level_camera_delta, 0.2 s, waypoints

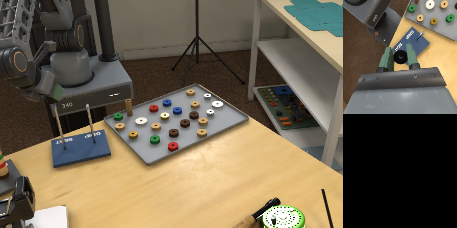R -354 516 922, 24 76 60, 93 0 -37, 31. Base. Camera 729, -2 55 84, 100 4 0

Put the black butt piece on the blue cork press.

R500505500500500500494 B500500500
